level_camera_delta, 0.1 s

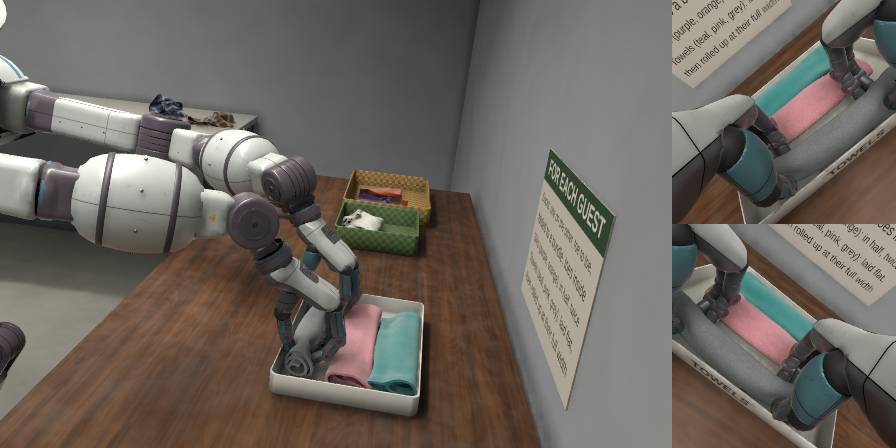R -3 561 948, -7 100 1, 100 7 -1, 24, tips 22 35 153, 30 78 155, 6 81 154. L 26 562 1111, -7 100 1, -94 -7 32, 27, tips 22 -34 153, 30 -81 154, 6 -82 154. Base. Camera 1402, 3 33 94, 100 -9 0

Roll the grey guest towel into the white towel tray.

R501507500501500505499t500500500i500499499m500500500 L501506499500500504499t500500500i500500500m500500500 B500500500
